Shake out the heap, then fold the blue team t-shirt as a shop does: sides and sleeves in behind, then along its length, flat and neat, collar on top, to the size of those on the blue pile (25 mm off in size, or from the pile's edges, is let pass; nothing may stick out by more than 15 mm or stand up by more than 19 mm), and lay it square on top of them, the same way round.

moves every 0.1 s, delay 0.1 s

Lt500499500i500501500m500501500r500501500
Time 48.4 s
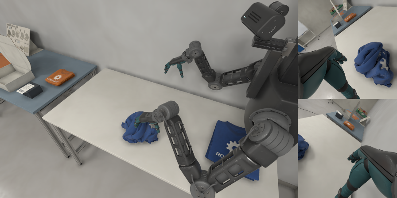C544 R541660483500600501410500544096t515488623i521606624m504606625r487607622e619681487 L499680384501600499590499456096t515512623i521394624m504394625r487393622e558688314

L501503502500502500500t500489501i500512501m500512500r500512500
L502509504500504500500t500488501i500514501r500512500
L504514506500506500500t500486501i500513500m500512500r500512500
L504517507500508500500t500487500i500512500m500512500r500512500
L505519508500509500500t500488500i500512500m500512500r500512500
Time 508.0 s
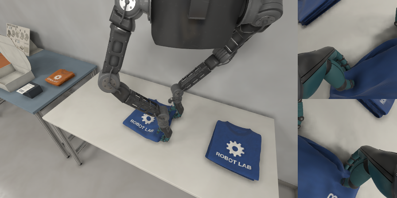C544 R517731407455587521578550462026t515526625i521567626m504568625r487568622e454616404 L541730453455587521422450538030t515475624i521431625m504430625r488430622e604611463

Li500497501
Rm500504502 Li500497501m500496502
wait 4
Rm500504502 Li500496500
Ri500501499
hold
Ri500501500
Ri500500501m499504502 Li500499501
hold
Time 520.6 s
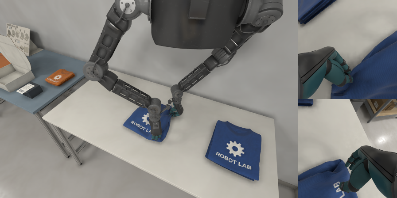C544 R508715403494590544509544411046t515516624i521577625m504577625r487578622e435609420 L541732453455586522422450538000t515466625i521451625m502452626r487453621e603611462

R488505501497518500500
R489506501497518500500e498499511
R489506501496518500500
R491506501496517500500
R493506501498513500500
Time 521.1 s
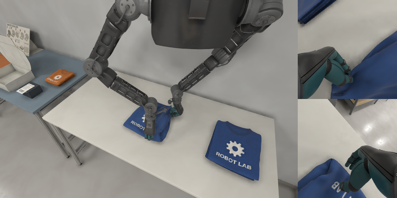C544 R503718403508592537479538410046t515516624i521577625m504577625r487578622e434609427 L541732454455586522422450538000t515466625i521451625m502452626r487453621e603611462

R494505500498508500500
R497505500499506500500
R497505501499504500500
R499505500499504501500
R499504500499504501500
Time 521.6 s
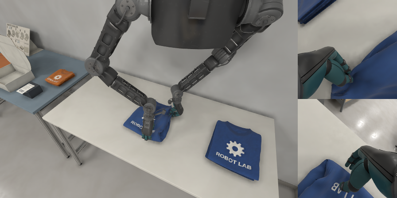C544 R501721403512593534469536412046t515516624i521577625m504577625r487578622e435610430 L541732454455586522422450538000t515466625i521451625m502452626r487453621e603611462

R500504499500504500500
R499504499500503500500
R501504499499503500500
R502503500499503500500
R501503500499503500500
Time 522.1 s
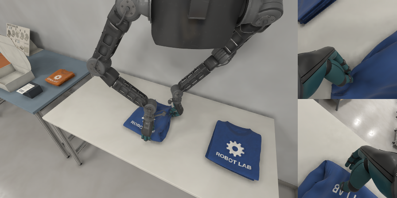C544 R501723403514594532463535414046t515516624i521577625m504577625r487578622e437611431 L541732454455586522422450538000t515466625i521451625m502452626r487453621e603611462

R500503500500503501500
R501503500500503501500
R501502499
R500501500499501500500
hold
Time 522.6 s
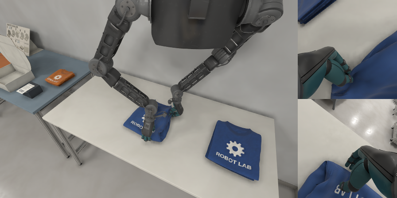C544 R501724403515594531459534415046t515516624i521577625m504577625r487578622e439612431 L541732453455586522422450538000t515466625i521451625m502452626r487453621e603611462

hold
R500500499
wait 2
R501501499
R503503499
R504503498499500500500
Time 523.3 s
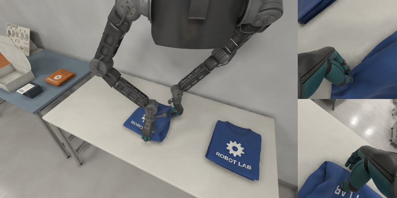C544 R502725403515594531459534415046t515516624i521577625m504577625r487578622e440613431 L541732454455586522422450538000t515466625i521451625m502452626r487453621e603611462

R504503498498500501500
R505504498
R507504498499500501500
R506504497498500501500e507504496
R507503497498500501500
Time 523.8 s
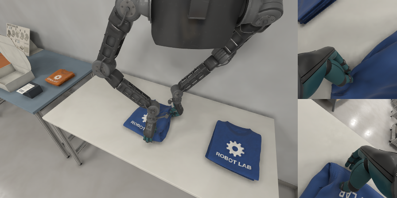C544 R505727401513595528459531414046t515516624i521577625m504577625r487578622e443615431 L541732454455586522422450538000t515466625i521451625m502452626r487453621e603611462

R507504497498500501500
R507504498497500501500
R507504499497500501500
R505504499498500501500
R504504498498500501500
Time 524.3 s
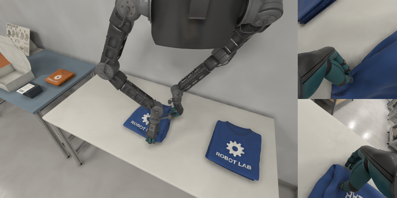C544 R508729400511596524458526413046t515516624i521577625m504577625r487578622e447617431 L541732454455586522422450538000t515466625i521451625m502452626r487453621e603611462

R503504499497500502500
R502504500
R501504500498500501500
R500504499
R501503500498500501500
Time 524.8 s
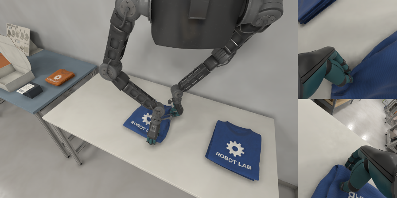C544 R509731400509598520458522412046t515516624i521577625m504577625r487578622e451618431 L541732454455586522422450538000t515466625i521451625m502452626r487453621e603611462

R500502500
hold
Ri500502500
hold
Rt500505500i500496500m500495500r500495500
R500501501502500499500
R500502501504500498500i500495500m500495500r500494500
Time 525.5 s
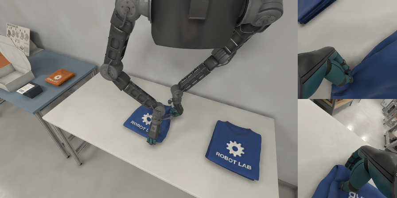C544 R509731399509598518458520412045t515516624i521576625m504576625r487577622e451618432 L541732454455586522422450538000t515466625i521451625m502452626r487453621e603611462

R500501500504500498500t501504500i500496500m500495500r500494500
R500501501504500498500t501504500i500496500m500495500r500494500
R500501501504500498500t500504500i500496500m500495500r500494500
R499501500504500498500t500504500i500496500m500495500r500494500
R500501501504500498500t500505500i500496500m500495500r500494500
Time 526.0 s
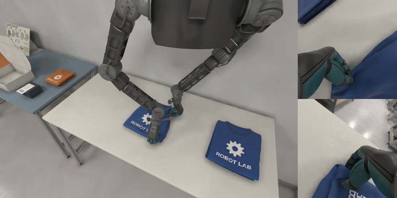C544 R509732400512596525458528413030t515522624i521567625m504567625r487566622e450618430 L541732453455586522422450538000t515466625i521451625m502452626r487453621e603611462

R501501501504500498500t500505500i500496500m500495500r500494500
R501501501504500498500t500505500i500496500m500495500r500494500
R500502500504500498500t500506500m500494500r500494500
R500502500504500498500t500507500i500496501m500494500r500494499
R500502501504500498500t500507500m500494500r500493499
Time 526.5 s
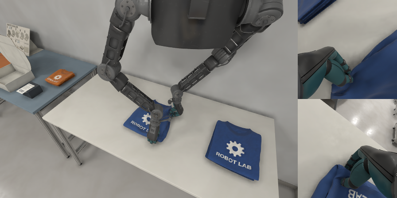C544 R510732400515594531459535415020t515526625i521562625m504560626r487558622e449617429 L541732454455586522422450538000t515466625i521451625m502452626r487453621e603611462

R501502502504500498500t501508499i500496500m500494499r500494500
R500502501504500499500t501509499i500494500m500493499r500495500
R500503501504500499500t501505499m500494499r501495500
R500503501503500498500i500494500m500494500
R501503501502500499500i500494499m500494499
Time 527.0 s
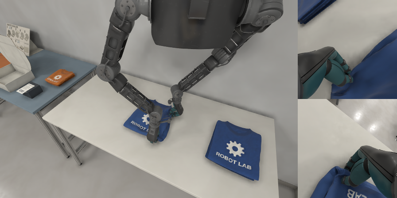C544 R510732401518591538461542418010t515529626i521555626m504553626r487550622e448617428 L541732453455586522422450538000t515466625i521451625m502452626r487453621e603611462

Ri500493499
Rt501515497m501496498
Rt503531490i499487494m501493496
Rt505544481i498481490m501488493
R499501501500500500500t506546479i498479489m501487493
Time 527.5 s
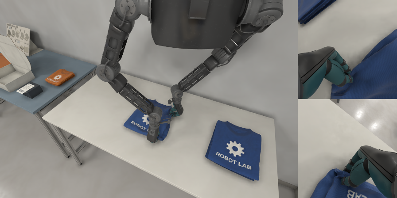C544 R510733401519590540461544419006t514527626i521548625m504549626r488548622e448617427 L541732454455586522422450538000t515466625i521451625m502452626r487453621e603611462

Rt506546479m500487493
hold
R500502500r500498499
Ri498478489
Rt506545478
R500500500501500500500 L501499499501500501500
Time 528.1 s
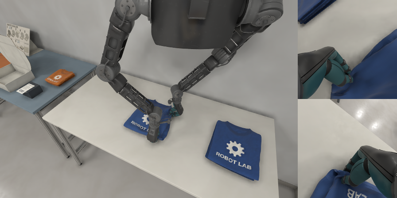C544 R510732401519590540461544419005t514529626i521550625m505549626r487549622e448617427 L541732454455586522422450538000t515466625i521451625m502452626r487453621e603611462

R501497499502500499500t506546478 L502497499501500502500
R502495498503500498500 L503496498501500503500
R503494497504500498500 L503494498502500503500
R503494496505500498500i497477488e496498491 L504493498502500503500
R504493496505500498500e496498490 L504493499502500504500
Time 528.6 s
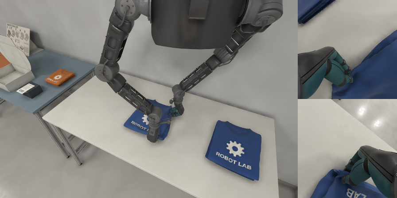C544 R511730401521587544462549421004t514530626i521549625m505549626r487549622e447617426 L542730453451584523424446536000t515466625i521451625m502452626r487453621e607611463

R504492497505500497500 L505493499502500504500
R505492497505500497500 L505492498502500504500e517498500
R505492496506500497500 L505492498502500505500
R506492496506500497500 L506492497502500505500
R506492495506500497500 L507492497502500504500
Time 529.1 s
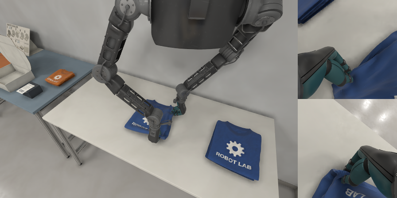C544 R513726399525581552465558427004t514530626i522549625m505549626r487549622e445616422 L544726452445579526428439534000t515466625i521451625m502452626r487453621e615609464

R507492496506500498500 L507492497502500504500
R508492495506500497500 L508493497502500504500
R508493496505500497500 L508493497502500504500
R507494496505500498500 L507494497502501504500
R507495497505500498500 L506494498501500504500
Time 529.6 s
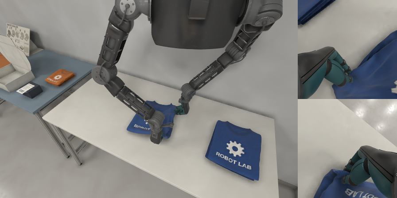C544 R518721397529574561468567434004t514530626i522549625m505549626r487549622e446616417 L548721451439574529433432532000t515466625i521451625m502452626r487453621e624607464

R506495496504500498500 L506495498501500503500
R504496497503499498500 L505495499501500502500
R503497498 L503497498
hold
hold
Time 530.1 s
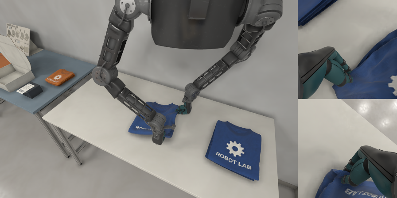C544 R520719396531570565470572437004t514530626i522549625m505549626r487549622e447616416 L550719450436571530436430531000t515466625i521451625m502452626r487453621e628606464

hold
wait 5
L500503500
L500506500
L500509499
L499510499
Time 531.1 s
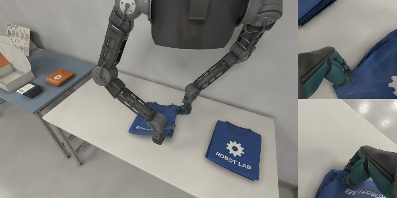C544 R520719396531570565470572437004t514530626i522549625m505549626r487549622e447616416 L550721450437571531436430531000t515466625i521451625m502452626r487453621e627607463

L499511499
L499512499
L500513499
L499512499
L499511499
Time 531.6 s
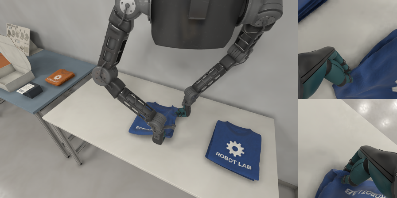C544 R520719396531570565470572437004t514530626i522549625m505549626r487549622e447616416 L550727450436571531436429531000t515466625i521451625m502452626r487453621e623610461

L499511499
L500510500
L499507500
L499504499
hold
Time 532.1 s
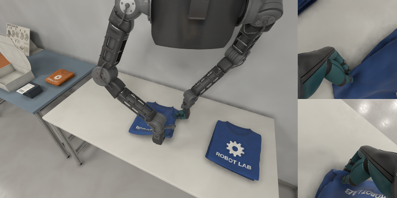C544 R520719396531570565470572437004t514530626i522549625m505549626r487549622e447616416 L550732449436571531436429531000t515466625i521451625m502452626r487453621e620611459

hold
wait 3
L499499501t504464483i498517492m503508495r500497501
L498498501t501485494i500497499m501493499r499487502
L498497502t500513500i500475501m500476501r499471502
L498497501t499525500i500468501m500466501r500471501e502500498
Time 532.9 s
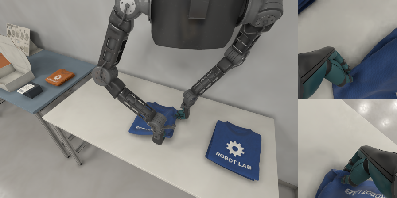C544 R520719396531570565470572437004t514530626i522549625m505549626r487549622e447616416 L549731449436571531436429531002t516463624i521447626m504447625r487444623e620611460

L499498501t499529500i499476499m500469500r501482499
L502502499t500515500i499480499m501473500r501489499
L503504499t500504499i500483498m501477500r501490498
L504504499t500499500i500483499m501474501r501488498
L504504498i500484499m501475501r500489499
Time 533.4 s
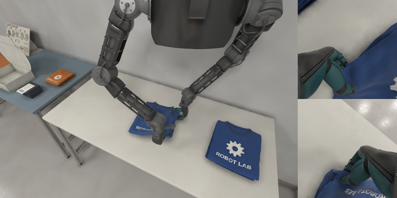C544 R520719396531570565470572437004t514530626i522549625m505549626r487549622e447615416 L546728451436571530436429530050t515489624i521422624m504427622r488419621e620610461

L505504498i500485500m501475501
L505504498i500486500m500476501
L505504498m500477501
R501500499 L505504498i501488500m500478501
L504504499i501490501m500480501r500499501
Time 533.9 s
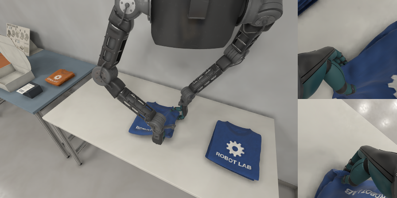C544 R520719396531570565470572437004t514530626i522549625m505549626r487549622e447615416 L545727451437571530436430531057t515489624i520416624m505417624r488412621e620610461

L503504499m500482501r500503501
L503504499i501492501r500505501
L502503500i501493500m499485500r500505500
L501503500i501494500m499486501
L500502500i501495500m499488501
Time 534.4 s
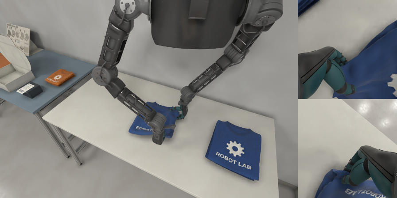C544 R520719396531570565470572437004t514530626i522549625m505549626r487549622e447616416 L545726451437571530436430531061t515489624i521413626m505412625r488417621e620610462

L500502501i501496500m499490501
L500502501i501498500m499492501
Li500499500m499493501
Li500501500m499495501
Li500502500m499496501
Li500504500m499497501
Li500504499m499498500
Li500504499m499499500
Li500502500m499500500
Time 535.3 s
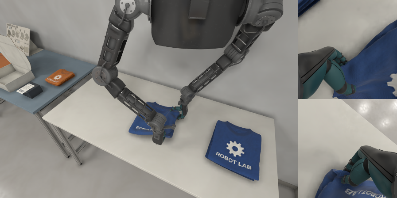C544 R520719396531570565470572437004t514530626i522549625m505549626r487549622e447615416 L545726451437571530436430531059t515489624i521417625m504413626r488417621e620610462

Lm499500500
Lm500501500
Lm500501500e505504493
L499500500m500501500e510508485
Lm500502500e513510478
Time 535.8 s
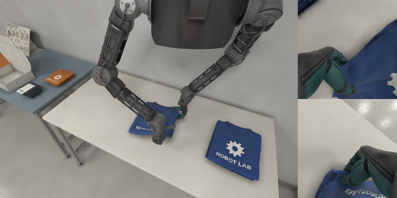C544 R520719396531570565470572437004t514530626i522549625m505549626r487549622e447616416 L545727452437571530436430531057t515489624i521418625m503415626r488417621e622611459

L499500500m501502500e513510476
Le511510475
L499500500501500501500e510509474
Lm500501500e508508474
L500500500t500498500i500502500m500503500r500502500e506508474
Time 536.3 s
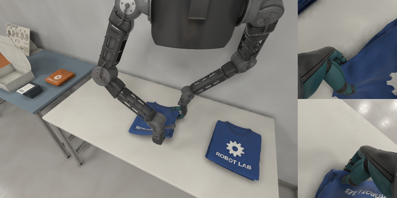C544 R520719396531570565470572437004t514530626i522549625m505549626r487549622e447616416 L545727451436571531436429531056t515489624i521418625m504417626r488417621e628616446

L499501501499500497500t500494500i499503500m500502499r500506500
L498501501497500493500t500499500i500501500m500502499r500502500
L496501503496500491500t500491499i500505499m500503499r500506500
L497503502495500490500t500499500i500501500m500501500r500501500
L498504501495500490500t500494500i500504500m500502500r500504500
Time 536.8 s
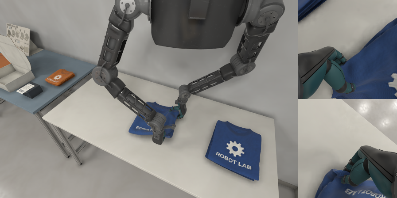C544 R520719396531570565470572437004t514530626i522549625m505549626r487549622e447616416 L544728452445579526428439534045t515482624i521422625m504421625r488423621e622618445

L498503502495500490500t500503500i500499500r500498500
L498503502495500490500t500503500
L497503502496500490500
L497502501496500491500
L497502501495500491500
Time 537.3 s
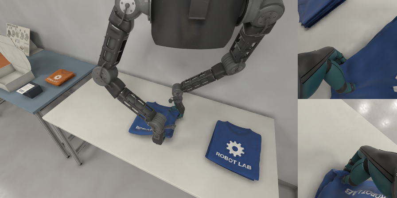C544 R520719396531570565470572437004t514530626i522549625m505549626r487549622e447616416 L544730452460590519419456539048t515484624i521421625m504422625r488421621e611618448

L497503502495500490500
L497504502495500490500
L497504502496500490500e471501495
L497504502496500490500i500500501e470502490
L498503501497500493500e478501492
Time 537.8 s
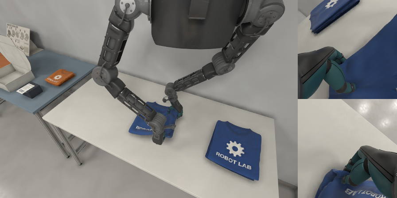C544 R520719396531570565470572437004t514530626i522549625m505549626r487549622e447616416 L543731453476596512413473542047t515484624i521422625m504422625r488421621e600619448

Li500499501
hold
Li500498500
hold
hold
Li500497500
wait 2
L499503501499500498500t500495500i500503500m500504500r500505500
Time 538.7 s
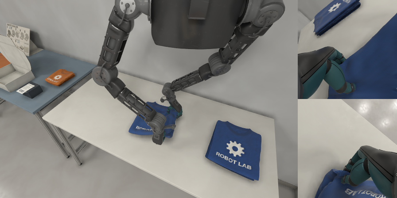C544 R520719396531570565470572437004t514530626i522549625m505549626r487549622e447616416 L543731453480598510412478543048t515485624i521422625m504422625r488421621e594619446

L499504501499500497500i500504500
Li500504500m500504500r500505500
L500502501501500501500t500496500i500504500m500504500r500505500
L499502501502500503500i500504500m500504500r500505500
L499502501502500504500t500496500i500504500m500504500r500505500
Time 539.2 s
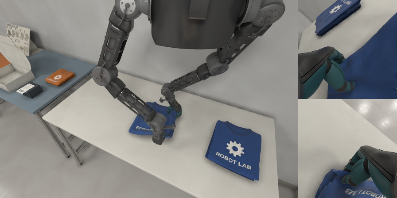C544 R520719396531570565470572437004t514530626i522549625m505549626r487549622e447616416 L542732453482598509412480543037t515479624i521427625m504428625r488429621e592618446

L500502500502500504500t500496500m500504500r500505500
L500502501502500504500t500496500i500503500m500504500r500505500
L499502501503500504500t500495500i500503500m500504500r500505500
L499502501503500505500t500495500i500503501m500504500r500505500
L499502500503500506500t500495500i500503501m500504500r500505500
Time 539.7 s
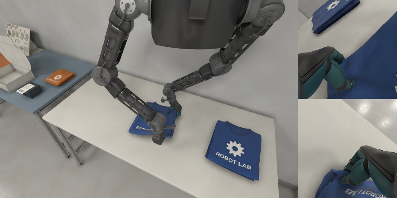C544 R520719396531570565470572437004t514530626i522549625m505549626r487549622e447616416 L542732453477597511413474542028t515476625i521432625m504433625r488436622e596619446

L500502500504500507500t500494500i500503501m500505501r500505500
L500503500504500509500t500494500i500504500m500505500r500505500
L500503500505500510500t500494500i500505500m500505500r500505500
L500503501505500510500t500493499i500504500m500506499r500505500
L499503500505500510500t500492499i500504500m500505500r500505500
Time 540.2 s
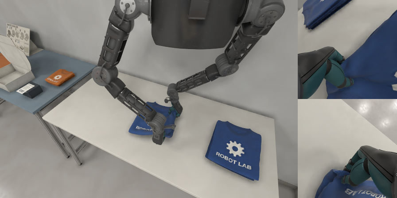C544 R520719396531570565470572437004t514530626i522549625m505549626r487549622e447616416 L542732453462591518418458539015t515471625i521440625m504441625r488444622e606620445

L499502501504500507500t500492499i500503500m500505500r500506500
Lt500497499i500503501m500505500r500506500
Li500504500m500506499r500506499
Li500505500m500507499
Li500506500m500506499
